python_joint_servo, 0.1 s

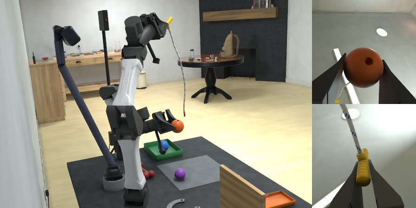R joints 64 -7 50 15 108 -14, 259 -33 673, 63 59 51, -66 75 -5, 17. L joints 50 -15 164 -81 93 4, 303 20 227, 64 -68 37, 75 66 -8, 59. Camera -27 -1391 704, 16 96 -24, 98 -18 -6
right.servo_j([1.125, -0.128, 0.872, 0.264, 1.891, -0.253])
right.gripper.move(0.017)
left.servo_j([0.871, -0.261, 2.871, -1.422, 1.621, 0.068])
left.gripper.move(0.059)

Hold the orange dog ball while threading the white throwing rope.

right.gripper.move(0.007)
left.gripper.move(0.049)
